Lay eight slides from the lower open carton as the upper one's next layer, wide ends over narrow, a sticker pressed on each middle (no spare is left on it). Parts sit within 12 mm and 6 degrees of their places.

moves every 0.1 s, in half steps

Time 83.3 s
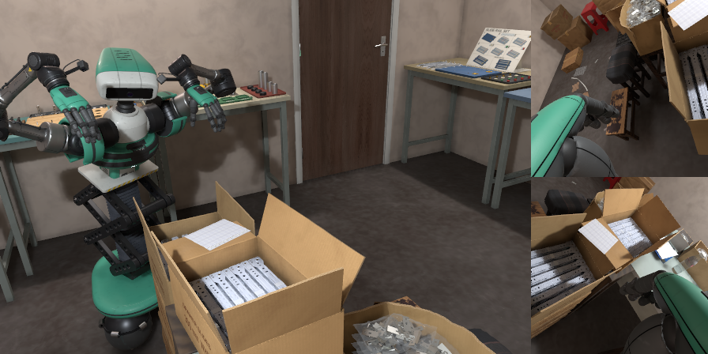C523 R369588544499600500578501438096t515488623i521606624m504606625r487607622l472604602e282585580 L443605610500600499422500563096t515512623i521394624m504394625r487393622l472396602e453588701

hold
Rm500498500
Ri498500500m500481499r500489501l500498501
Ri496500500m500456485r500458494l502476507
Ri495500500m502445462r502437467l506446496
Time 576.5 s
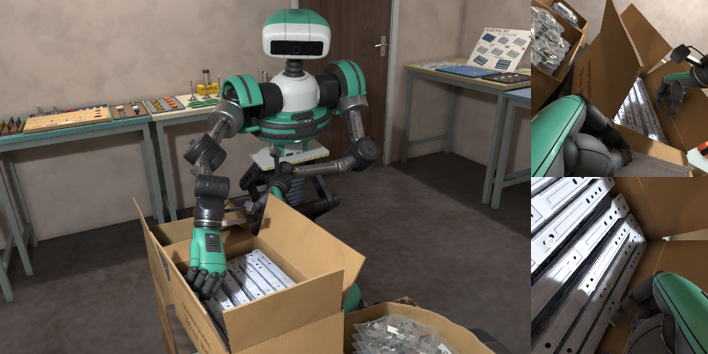C523 R459644436453589500540521411022t513514624i518559624m506544574r490541566l478539560e453605538 L482639503419521445442489581000t515457624i517448626m507455563r490457556l478458551e575635598

Ri501495498
Ri501495498
Ri501495498
Ri501495498
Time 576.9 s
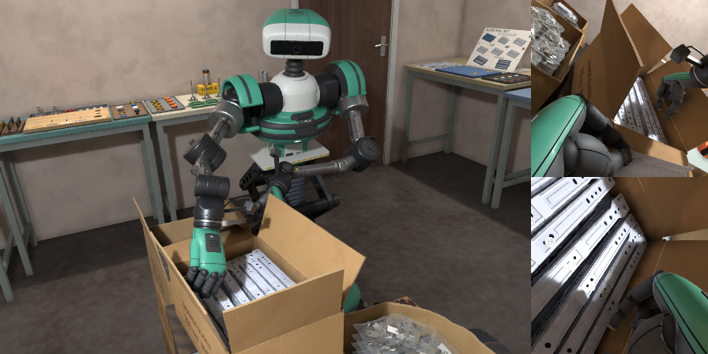C523 R459644436453589500540521411020t513514624i520554622m506544574r490541566l478539560e453605538 L482639503419521445442489581000t515457624i517448626m507455563r490457556l478458551e575635598

Ri500495498
Ri500495498
Ri500495498
Ri500495498
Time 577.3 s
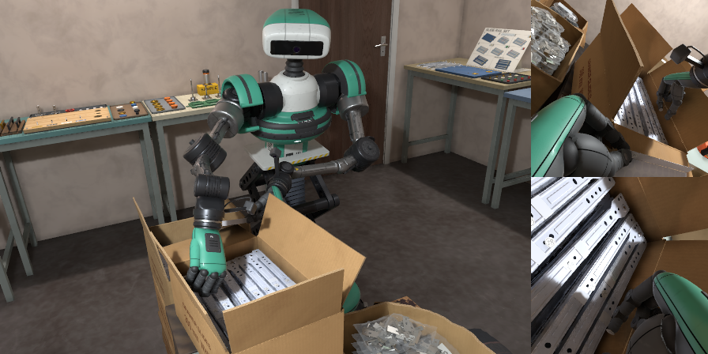C523 R459644436453589500540521411016t513514624i520547619m506544574r490541566l478539560e453605538 L482639503419521445442489581000t515457624i517448626m507455563r490457556l478458551e575635598

Ri500496497
Ri500496497 Lt502476489
Ri500497498
Rt500499500i500497498
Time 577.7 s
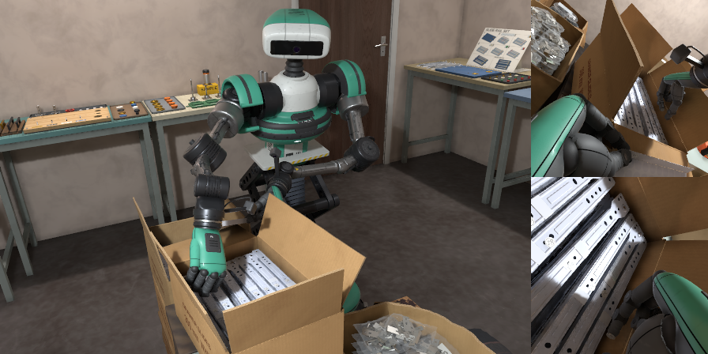C523 R459644436453589500540521411014t513514624i520541616m506544574r490541566l478539560e453605538 L482639503419521445442489581000t515457624i517448626m507455563r490457556l478458551e575635598

hold
hold
Ri500499498
Ri500499499
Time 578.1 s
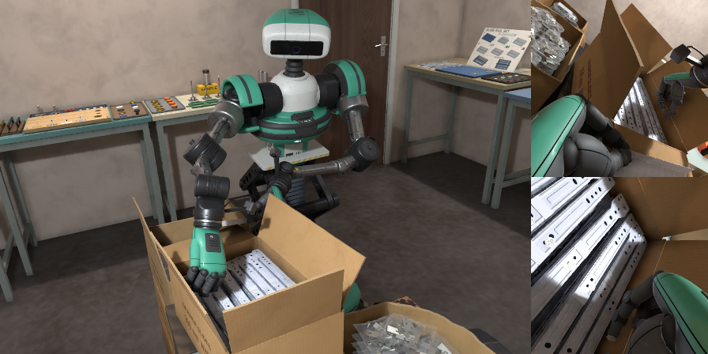C523 R459644436453589500540521411014t513513624i520539614m506544574r490541566l478539560e453605538 L482639503419521445442489581000t515457624i517448626m507455563r490457556l478458551e575635598

Ri500499499
Ri500499498
Ri500499499
Ri500499499
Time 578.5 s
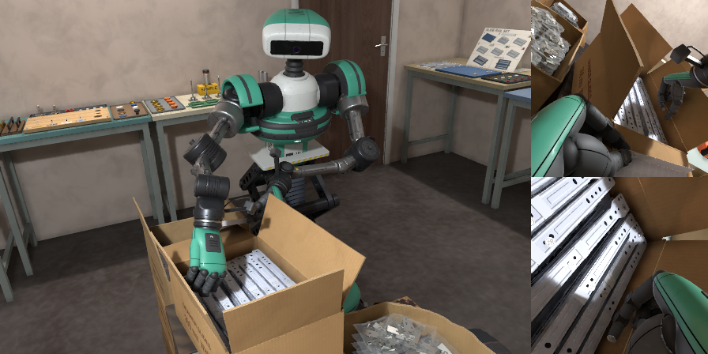C523 R459644436453589500540521411013t513513624i520538612m506544574r490541566l478539560e453605538 L482639503419521445442489581000t515457624i517448626m507455563r490457556l478458551e575635598

Ri500499498
Ri500499499
Ri500499499
Ri500499498
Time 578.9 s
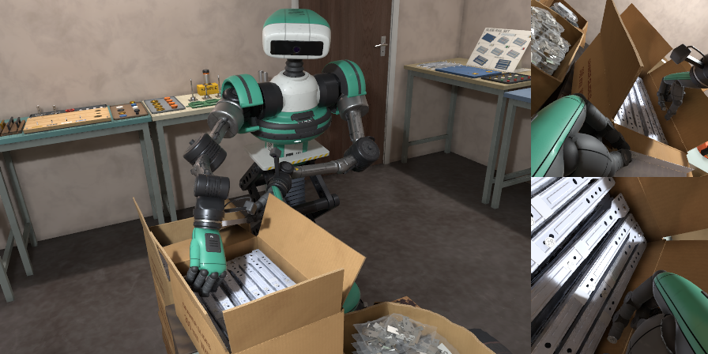C523 R459644436453589500540521411012t513513624i520537611m506544574r490541566l478539560e453605538 L482639503419521445442489581000t515457624i517448626m507455563r490457556l478458551e575635598

Ri500500499
Ri500500499
Ri500499499
hold
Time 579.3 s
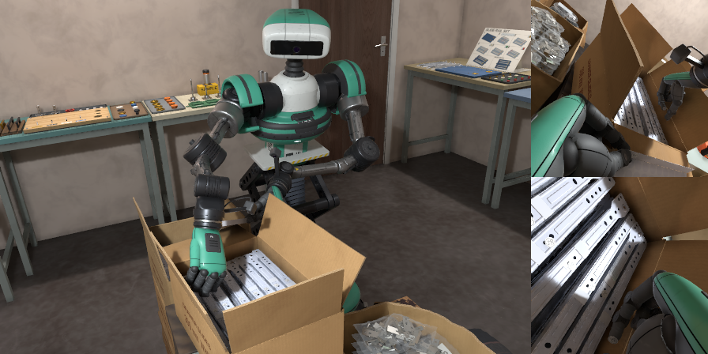C523 R459644436453589500540521411012t513513624i520536609m506544574r490541566l478539560e453605538 L482639503419521445442489581000t515457624i517448626m507455563r490457556l478458551e575635598

Rt506506501
Rt505506500i500500499
Rt505507500
Rt504507500
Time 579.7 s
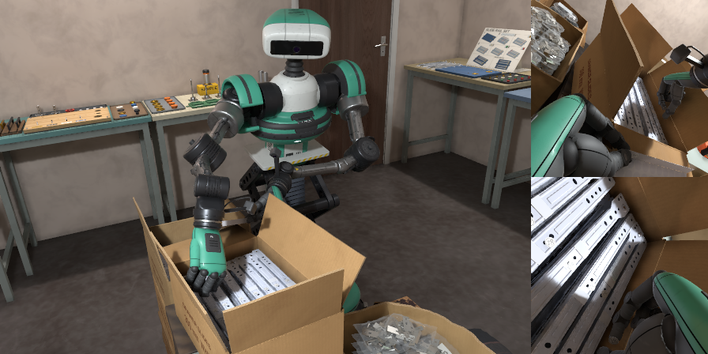C523 R459644436453589500540521411006t518518624i520535607m506544574r490541566l478539560e453605538 L482639503419521445442489581000t515457624i517448626m507455563r490457556l478458551e575635598

Rt503506500
hold
hold
Rt501501500 Lt503476488
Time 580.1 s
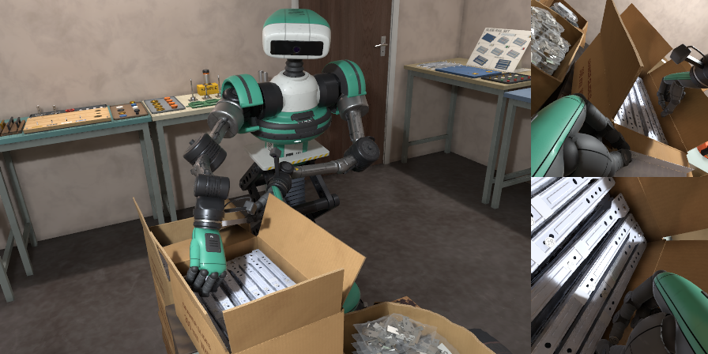C523 R459644436453589500540521411000t521524624i520535607m506544574r490541566l478539560e453605538 L482639503419521445442489581000t515457624i517448626m507455563r490457556l478458551e575635598

hold
hold
Rt501500500
Rt501499500
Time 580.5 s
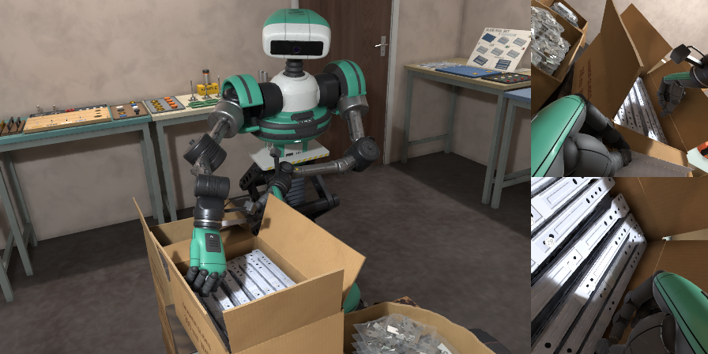C523 R459644436453589500540521411000t522524625i520535607m506544574r490541566l478539560e453605538 L482639503419521445442489581000t515457624i517448626m507455563r490457556l478458551e575635598

hold
Rt499499500i500501502
Rt501499500
hold
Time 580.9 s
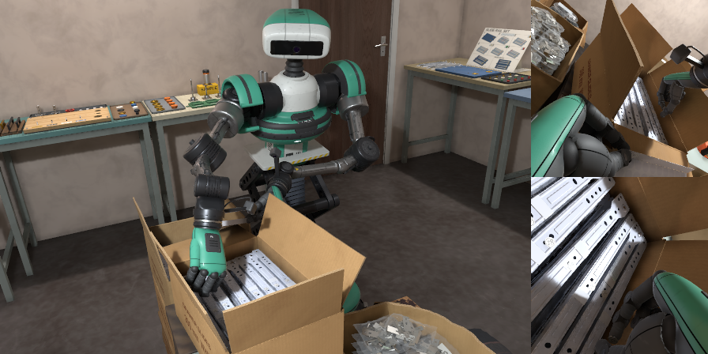C523 R459644436453589500540521411001t522524624i520536609m506544574r490541566l478539560e453605538 L482639503419521445442489581000t515457624i517448626m507455563r490457556l478458551e575635598

Ri500501502
hold
hold
Rt500501500i500501502
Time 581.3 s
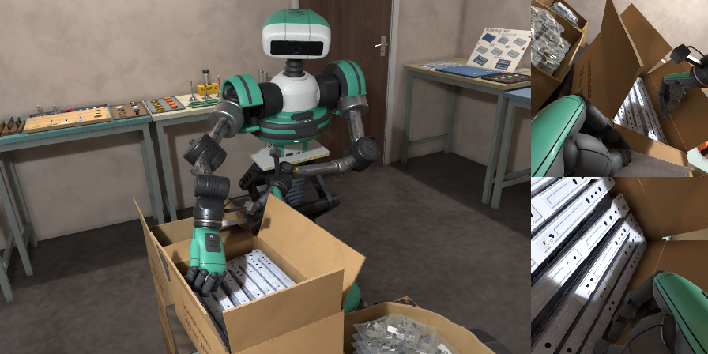C523 R459644436453589500540521411002t524523625i520537611m506544574r490541566l478539560e453605538 L482639503419521445442489581000t515457624i517448626m507455563r490457556l478458551e575635598

Rt499501500
Rt498501500
Ri500501501
Ri500501501
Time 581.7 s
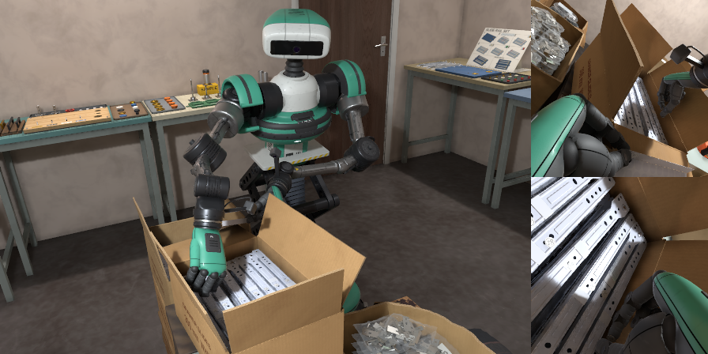C523 R459644436453589500540521411002t522524625i520538613m506544574r490541566l478539560e453605538 L482639503419521445442489581000t515457624i517448626m507455563r490457556l478458551e575635598

hold
Rt500499500i500501501
hold
Rt499503501
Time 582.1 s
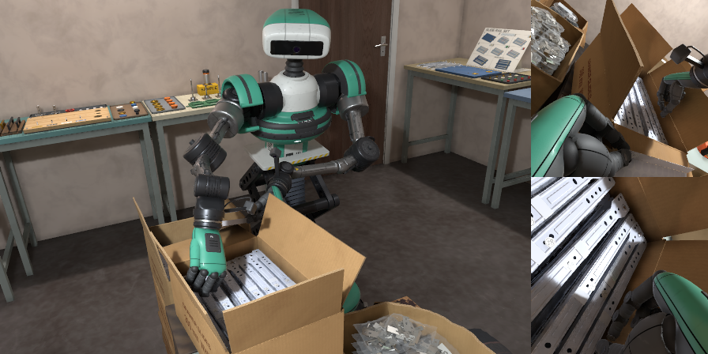C523 R459644436453589500540521411003t522524625i520540614m506544574r490541566l478539560e453605538 L482639503419521445442489581000t515457624i517448626m507455563r490457556l478458551e575635598

Rt498502501
Rt498502501
Rt499505500
Rt500506500
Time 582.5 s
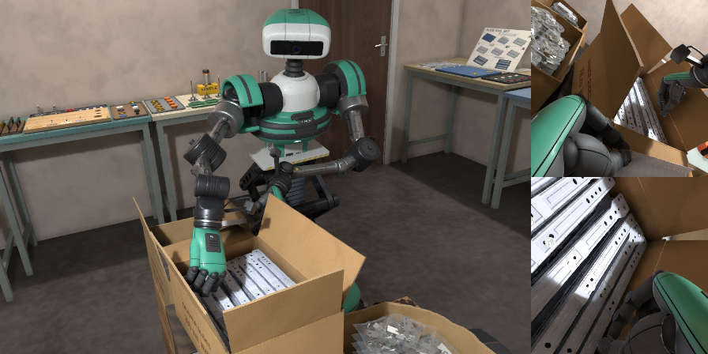C523 R459644436453589500540521411000t520528626i520540614m506544574r490541566l478539560e453605538 L482639503419521445442489581000t515457624i517448626m507455563r490457556l478458551e575635598

Rt501506500
Rt501507499
Rt502508498i500499499
Rt502510497i500498498
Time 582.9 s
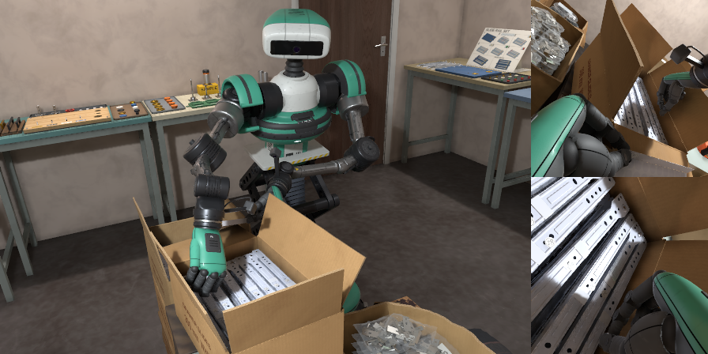C523 R459644436453589500540521411000t521532625i520541615m506544574r490541566l478539560e453605538 L482639503419521445442489581000t515457624i517448626m507455563r490457556l478458551e575635598

Rt502511497i500496497
Ri500496498
Ri500497499
hold
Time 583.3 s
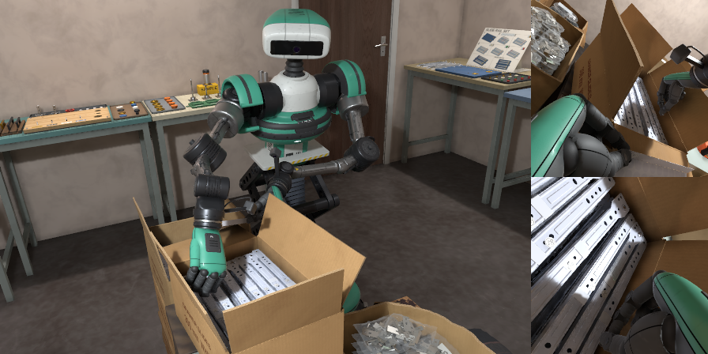C523 R459644436453589500540521411000t521533625i520542615m506544574r490541566l478539560e453605538 L482639503419521445442489581000t515457624i517448626m507455563r490457556l478458551e575635598

Rt503500500i500504503
Rt504499500
Rt504500500i500504503
Rt503500500i500505502
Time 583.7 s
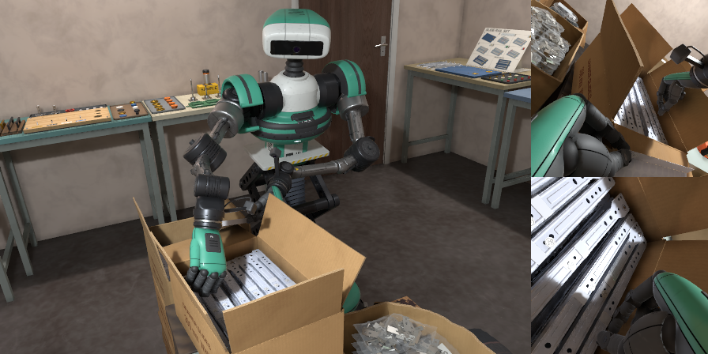C523 R459644436453589500540521411000t524533625i520546618m506544574r490541566l478539560e453605538 L482639503419521445442489581000t515457624i517448626m507455563r490457556l478458551e575635598

Rt499500500i500504502
Ri500501501
Ri500498500
Rt499500500
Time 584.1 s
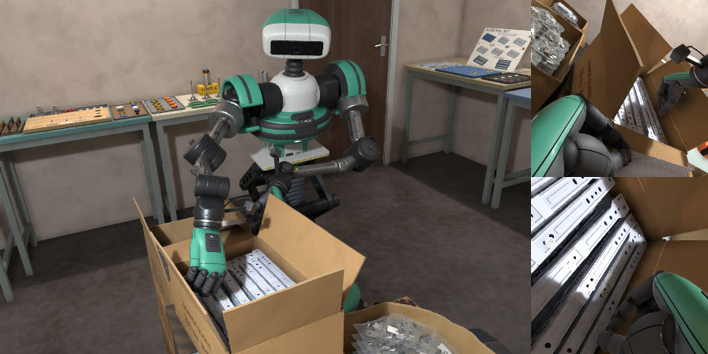C523 R459644436453589500540521411000t524533625i520547619m506544574r490541566l478539560e453605538 L482639503419521445442489581000t515457624i517448626m507455563r490457556l478458551e575635598

Rt499500500i500499500
hold
Ri500501501
hold
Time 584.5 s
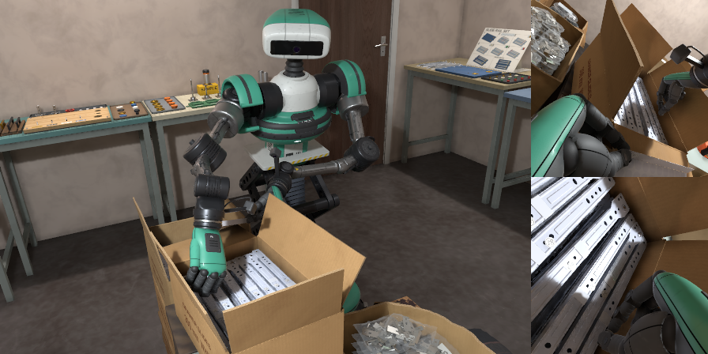C523 R459644436453589500540521411000t523533625i520548620m506544574r490541566l478539560e453605538 L482639503419521445442489581000t515457624i517448626m507455563r490457556l478458551e575635598

hold
Ri501501501
hold
R498492516503504497500t492500499i497513505
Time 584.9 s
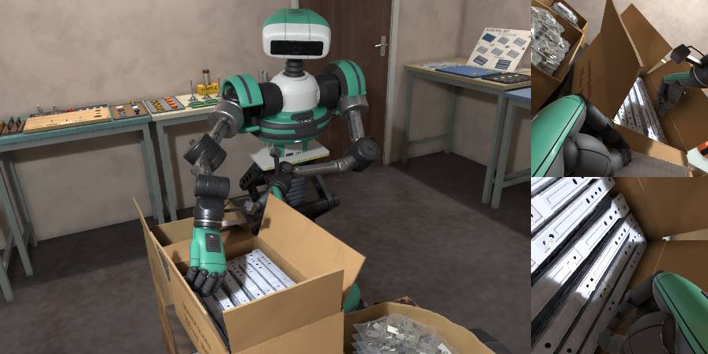C523 R459644436454589500539521411000t523533625i521549621m506544574r490541566l478539560e453605538 L482639503419521445442489581000t515457624i517448626m507455563r490457556l478458551e575635598

R493478545509508493500
R487468570515514489500
R484464584518516488500i497503501
R483470586520516487500
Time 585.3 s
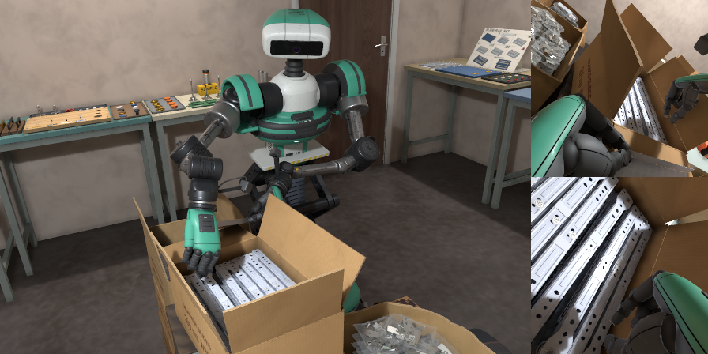C523 R456638452461591513533527409005t515533624i516561626m506544574r490541566l478539560e442608542 L482639503419521445442489581000t515457624i517448626m507455563r490457556l478458551e576635598

R478478582520516487500
R475488574518514488500e442494533
R471496568515512489500e443494533
R468502563515510489500e449494536 Lt504476489
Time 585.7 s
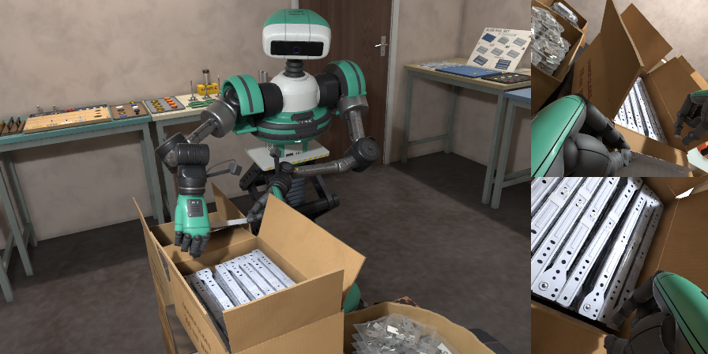C523 R452637468471592527527535410005t515533624i515561626m506544574r490541566l478539560e430607549 L482639503419521445442489581000t515457624i517448626m507455563r490457556l478458551e576635598

R469504561513510488500
R471508555513510490500
R475514546510508491500
R484514530507506494500
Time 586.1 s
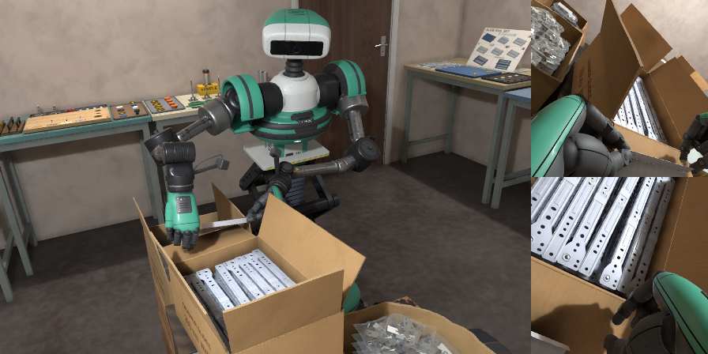C523 R446639479479591535524540411005t515533624i515561626m506544574r490541566l478539560e420605557 L482639503419521445442489581000t515457624i517448626m507455563r490457556l478458551e576635598

R492508514
hold
hold
hold
R502504501
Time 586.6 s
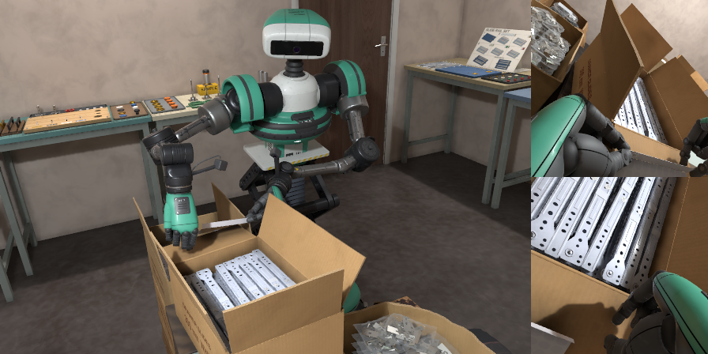C523 R446640479479591536523540411005t515533624i515561626m506544574r490541566l478539560e418604559 L482639503419521445442489581000t515457624i517448626m507455563r490457556l478458551e576635598

R504506501
R504506501
hold
R500500500
